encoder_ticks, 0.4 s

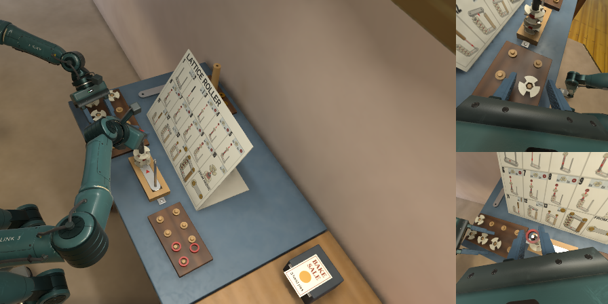R joints 110 31 -108 103 -112 47 56, 569 -33 182, 61 35 -71, 49 -87 0, 27. L joints 89 53 -104 94 -54 44 -58, 510 142 66, 13 -69 -71, -98 -19 0, 62. Torso joints 318. Base. Camera 310 -730 1131, 39 45 -81, 85 -50 13
3298,2400,815,3219,779,2582,2685,27,3066,2650,867,3122,1439,2551,1392,62,318,0,0,2048

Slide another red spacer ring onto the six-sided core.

3257,2398,804,3223,716,2567,2719,0,3013,2629,882,3079,1455,2560,1316,62,318,0,0,2048
